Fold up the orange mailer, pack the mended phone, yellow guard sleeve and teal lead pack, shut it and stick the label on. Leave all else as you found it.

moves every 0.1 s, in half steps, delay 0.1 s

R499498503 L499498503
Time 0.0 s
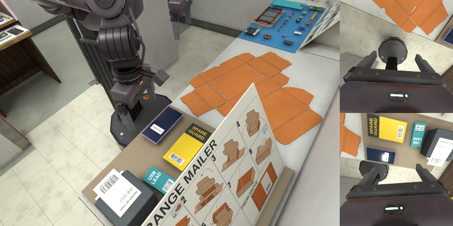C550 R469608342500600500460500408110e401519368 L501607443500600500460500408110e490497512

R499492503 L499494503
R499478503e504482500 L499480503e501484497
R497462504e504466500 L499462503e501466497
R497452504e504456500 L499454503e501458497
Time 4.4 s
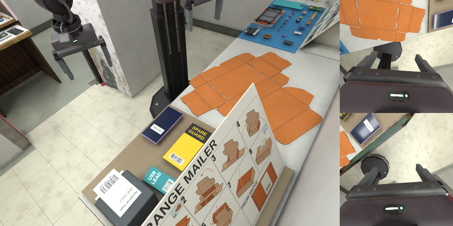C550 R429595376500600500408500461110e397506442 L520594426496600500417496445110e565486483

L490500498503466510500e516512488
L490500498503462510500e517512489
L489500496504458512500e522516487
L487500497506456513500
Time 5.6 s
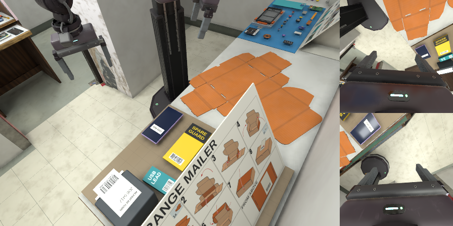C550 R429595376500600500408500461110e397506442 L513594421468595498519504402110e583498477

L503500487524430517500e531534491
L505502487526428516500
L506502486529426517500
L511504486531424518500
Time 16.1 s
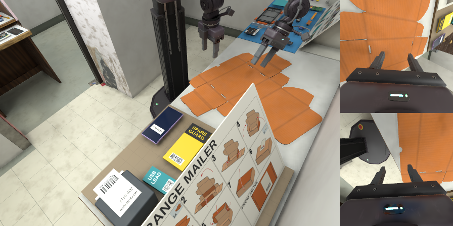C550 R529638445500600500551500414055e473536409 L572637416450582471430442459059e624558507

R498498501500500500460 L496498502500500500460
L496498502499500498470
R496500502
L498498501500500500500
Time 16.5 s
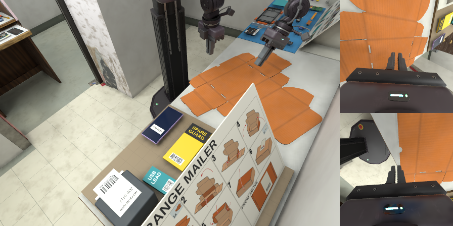C550 R529638445500600500551501414000e473536409 L572637416450582471429443459001e624558507

hold
R498502501 L496502500
R498526501 L481528494
R496552502499500498500 L466556485
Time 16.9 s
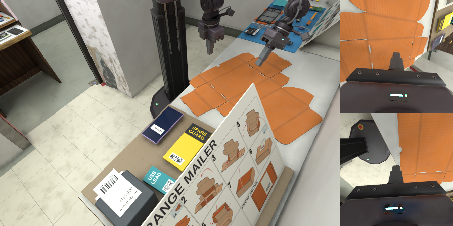C550 R529638445500600500551501414000e473536409 L572637416450582471429442459000e624558506

R494564501 L457570481
R495564498 L457568481
R496554502 L472550489
R498538501 L490528498
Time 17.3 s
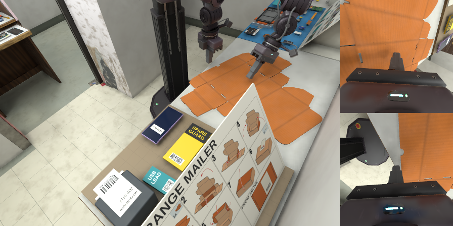C550 R528651445500600500551500414000e476545409 L564651412450582471429443459000e621565498

R498518501 L499518503
R498504501 L497520504
R505500491e503496501 L499520503
R512500479e503490501 L499520503
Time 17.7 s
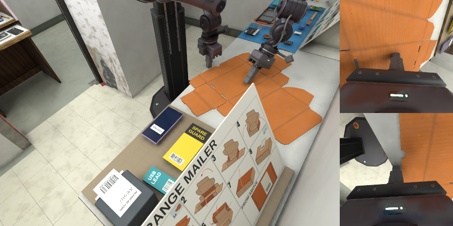C550 R528657445500600500551500414000e477548409 L563655412450581470430442459000e620568497

R510500479
R507498483
R507490483
R508478485496502497500
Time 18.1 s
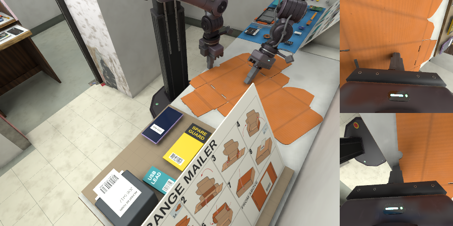C550 R529657443499600501551501414000e477547409 L563655411450581470430441459000e619568497

R509468487
R510462484
R513460480
R514458475
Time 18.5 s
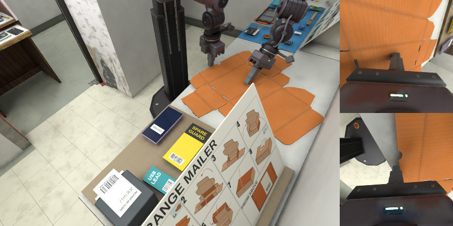C550 R530651442499600501551501414000e476544409 L563655411450581469430442459000e619568497

R518460469
R522466463
R524476457
R527484451
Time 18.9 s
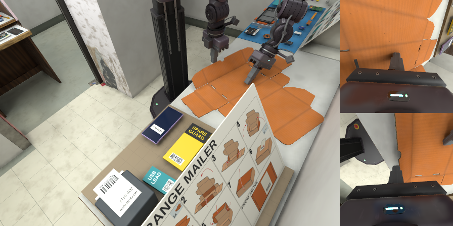C550 R533643437499600501551501414000e474539409 L563655411450581469430442459000e619568497

R530498447
R530512447e514500506
R525524452
R523522455
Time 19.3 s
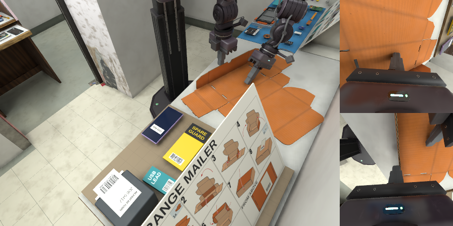C550 R539642427500600500551500414000e476538410 L563655411450581470430442459000e619568497

R515526466
R510528475
R505524484
R502522490
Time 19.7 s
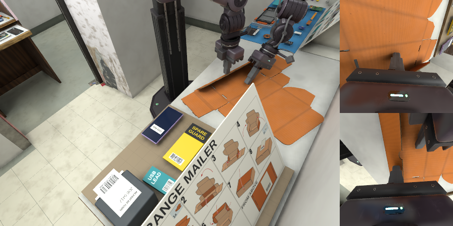C550 R544646419501600500550499414000e479541410 L563655411450581470430441459000e620568497

R502524490
R500526491
R500528491
R499530494
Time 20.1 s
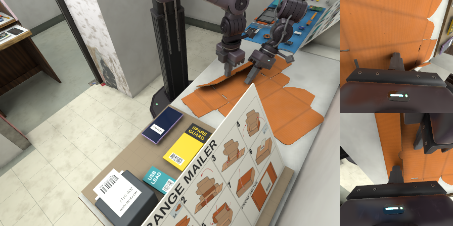C550 R544648418501600499551499414000e480542411 L563655411450581469430442459000e619568497

hold
hold
hold
hold
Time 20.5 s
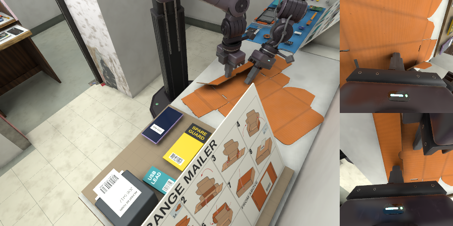C550 R545649418501600499551499414000e480543411 L563655411450581469430442459000e619568497

hold
hold
R496518500
hold
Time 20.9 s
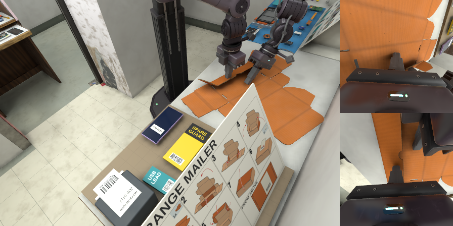C550 R545650417501600499551498414000e480544411 L563655411450581469430441459000e619568497

hold
hold
hold
hold
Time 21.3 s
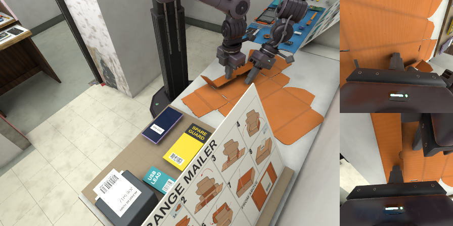C550 R545651417501600499551498414000e480544411 L563655411450581470430441459000e620568497

hold
hold
hold
R486480507503500501510
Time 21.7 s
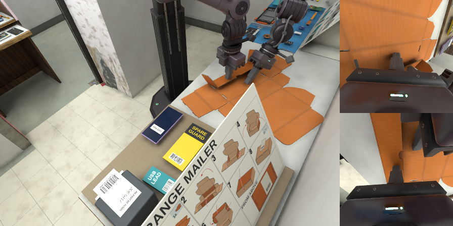C550 R545651417501600499550498414000e480544411 L563655411450581470430442459000e620568497

R477452511503500501526
R461432519e464454491
R443428530502500499540e445448487
R426452545503500496500
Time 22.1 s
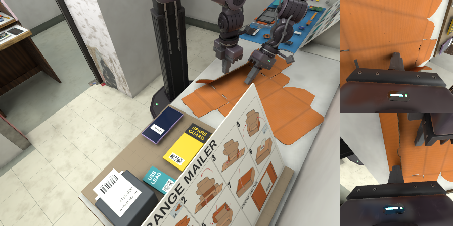C550 R540642420501600500551499414006e475538409 L563655411450581470430441459000e620568497

R412482557504500494533
R407504561505500493500
R413522554507500492500
R440558532508500489500e438540488
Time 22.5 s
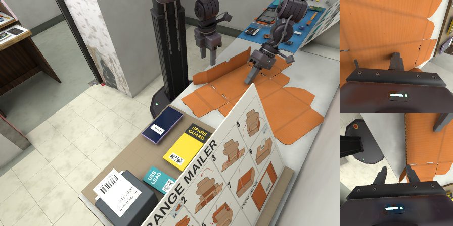C550 R523636431506600502551499414053e457535405 L563655411450581470430442459000e620568497

R464586509510500484500e445556492
R466572485514500478500
R460540468517500471500
R463518456521500465500e356538529
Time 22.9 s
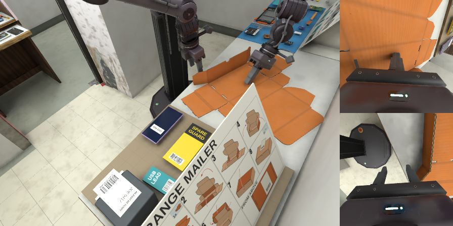C550 R512651434518598510551500414053e440545404 L563655411450581470430441459000e619568497

R470506448521500465500e375538539
R491500440515500472500e429522528
R517498438509500482500
R540500449
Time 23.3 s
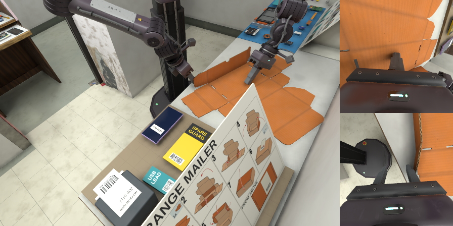C550 R506653423540589523550500414053e415551410 L563655411450581470429442459000e620568497

R555500466498500505500
R563500487492500515500
R563498505486500522500
R556498524482500527500e614484477
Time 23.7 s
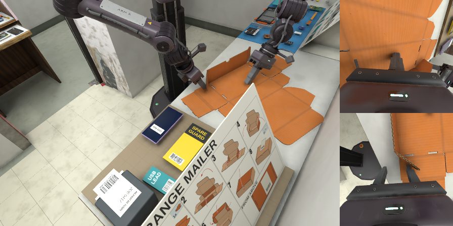C550 R517653415538590522551500414053e427552406 L563655411450581470430442459000e620568497

R550500533481500529488e623484486
R542500526486500522500e601490497
R534498515494500510473
R517500507497500504500
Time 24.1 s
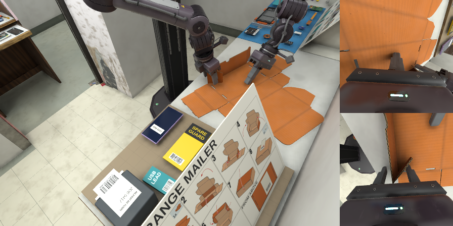C550 R530653420519598511550499414048e453549403 L563655411450581470430441459000e620568497

hold
hold
R497496499
R495472498
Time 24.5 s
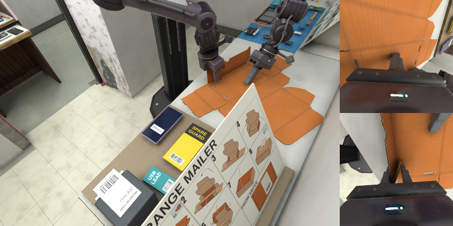C550 R531653421519598510550499414027e454549403 L563655411450581470430442459000e620568497

R491444495
R488424495
R487420495e475454503
R492450497e488468504
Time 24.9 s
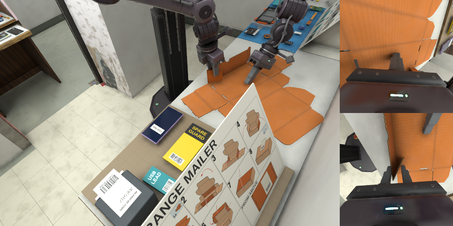C550 R530642420519598510550499414026e450543403 L563655411450581470430442459000e620568497

R496486497
R499500498
hold
R498500501
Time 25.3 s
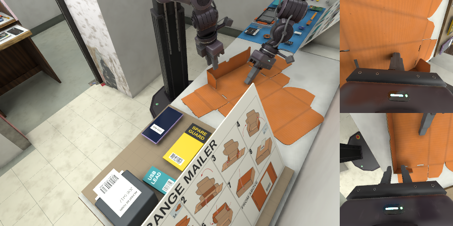C550 R529636420518598510550499414026e448539404 L563655411450581470430442459000e620568497

hold
hold
R499500498
hold
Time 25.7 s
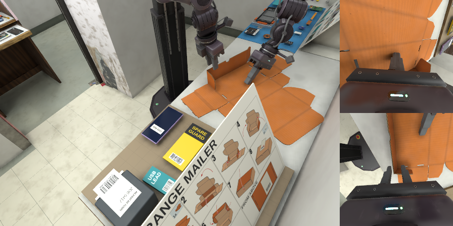C550 R529636420518598510550499414026e448539404 L563655411450581470430442459000e620568497

hold
hold
R496500482500516504496
R495500462500534509489
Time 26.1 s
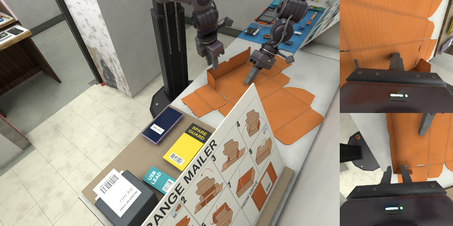C550 R529636419518598510549500413026e448539404 L563655411450581470430442459000e620568497

R493500445501548511500
R492502435500558513483
R491502431498562514500
R491502431498564514497e525502501
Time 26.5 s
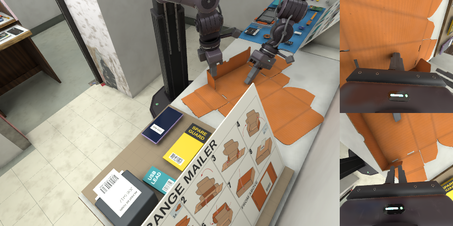C550 R528636406511599504512503401009e450540404 L563655411450581470430442459000e620568497

R493504432500564513500e532504502
R496510433499562512495e532512502
R498520432500562509500e535520503
R499530434501564506500 Le495502489
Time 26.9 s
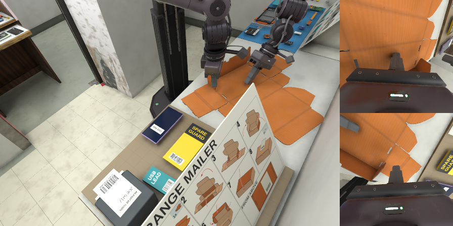C550 R527638391503600500463501407000e456541404 L563655411450581470430442459000e620568497

R502542437500564504500
R506550439499562503500
R507556447500554500500
R506556457499544498500
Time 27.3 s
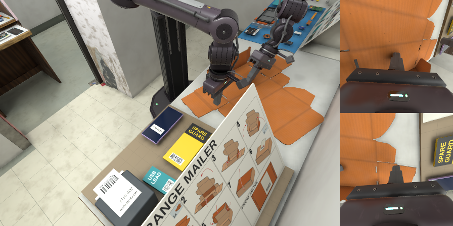C550 R528648377499600501424500435000e465549405 L563655411450581470430442459000e620567497

R501546475497524499500
R501532493
R507516505499500498500
R512504510
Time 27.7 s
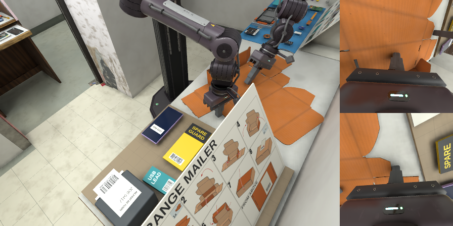C550 R529657373500600500415500448000e470557407 L563655411450581470430442459000e620567497

R511502508500500500500
R508498507
R508490507
R508476507
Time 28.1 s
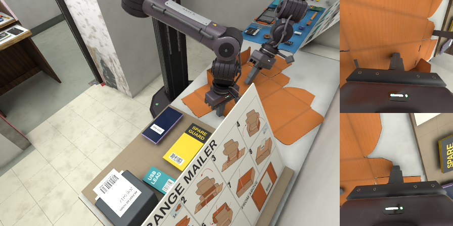C550 R530656373499600499414499449000e472557408 L563655411450581470430442459000e620567497

R512466510
R517460512
R526458516
R534460523
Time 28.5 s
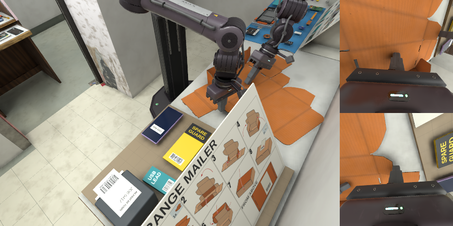C550 R532648375499600499414499449000e472553407 L563655411450581470430442459000e620567497

R545470529
R553484534
R555498535
R550506533
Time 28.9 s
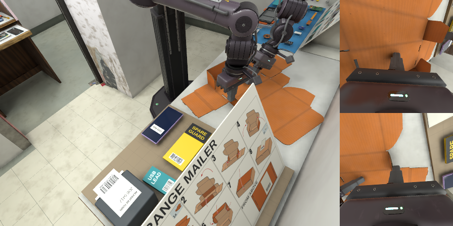C550 R541643380500600500414500448000e477552409 L563655411450581470430442459000e620567497

R544520530
R540532527
R530542521
R520544513
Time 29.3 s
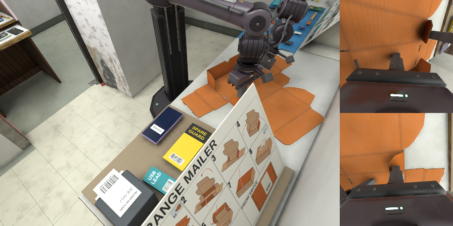C550 R552649387500600500414500448000e487555415 L563655411450581470430441459000e620567497

R507528505
R496508506501500497500
R487496524507500488500
R482486545515500477500
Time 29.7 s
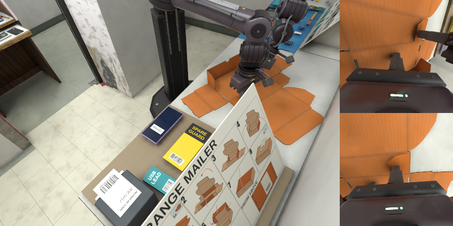C550 R553654389502600501415502448000e490559417 L563655411450581470430441459000e620567497

R480492554517500471500
R484506554515500472500
R492516538512500483500e452520488
R496518515e493510499 L495518507
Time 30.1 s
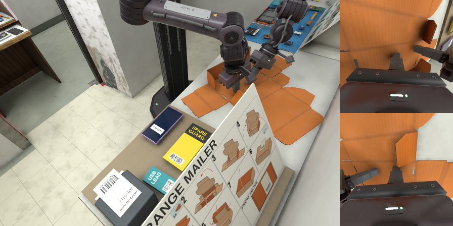C550 R550654400522597513417525450000e467563407 L563655411450581470430442459000e620567497

R499518503e506508504 L495504507
R497518499 L495484509
R497516499499500498500 L512474512505500493500
L540474509509498487500
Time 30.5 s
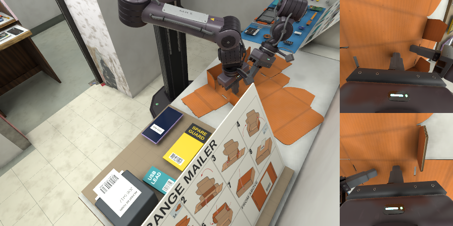C550 R550656401522597514417526450000e467564407 L563653412451582471429443459000e620567497

L569478513514498480500
L587482518517498471500
L594492518520498468500e498464483
L596502519520500468500e494470470
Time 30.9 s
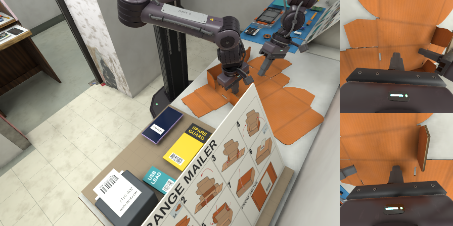C550 R550656401523596514417526450000e466564407 L579649415467592480421461452000e621561498

L596506519522500467500e489478470
L596510522522500467500e488484466
L582516518518500469500e486490467
L567524514514500475500e485500465
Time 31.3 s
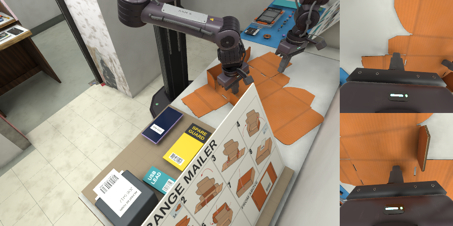C550 R550656401522596514417526450000e466564407 L601651420491599495415489448000e620555492

L540528509508500485500
L513526503
L494518496
L485506492
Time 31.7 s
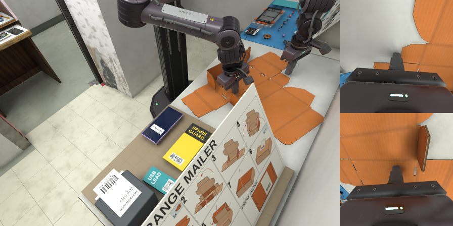C550 R550656401522597514417526450000e466564407 L608656421500600500415500448000e618556488

L485500492
L488498493
L488490493
L488478493
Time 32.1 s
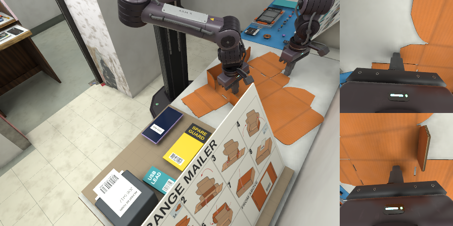C550 R550656401522597513417526450000e466564407 L607656421501600500415501447000e617556486

L485466492499502503500
L479460490
L472458485
L465460479e491476482
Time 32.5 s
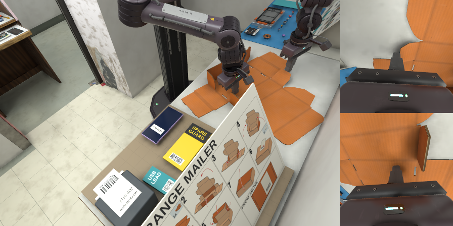C550 R550656401522597513417526450000e466564407 L605649420501600500415501448000e617554487

L454468474e485470469
L446480467e480484463
L442498464e475500459
L447506468
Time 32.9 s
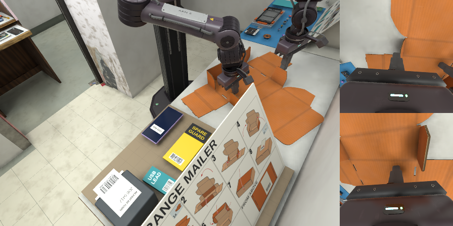C550 R550656401523596514418526450000e466564407 L596643414500600500415500448000e614549481

L450518471
L454530474
L463540480
L475546486
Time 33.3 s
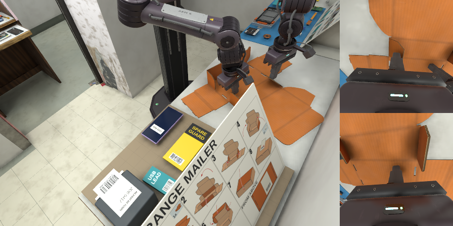C550 R550656401523596514417526450000e466564407 L585648407500600500415500448000e608552473

L488532493
L496512500
hold
hold
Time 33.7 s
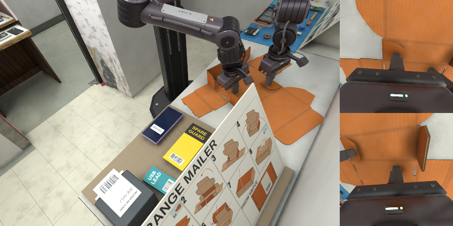C550 R550656401523596514418526450000e466564407 L583654406500600500415500448000e605556470

hold
L496498493500500500530
L492496488500500500536
hold
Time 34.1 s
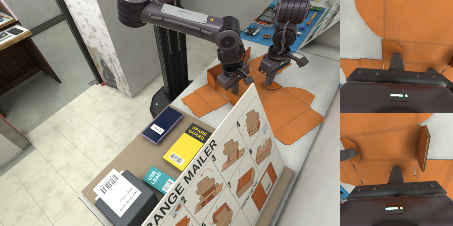C550 R550656401522596514417526450000e466564407 L583653405500600500415500448000e605556470

hold
L500500500
hold
hold
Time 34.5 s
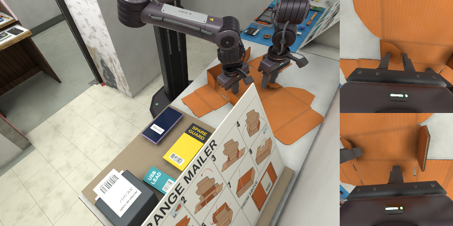C550 R550656401523596514418526450000e466564407 L582653404500600500415500448036e604556469

L500500500501500502500
L512496501505500511500
L527494505509502522500
L543492510514504533500
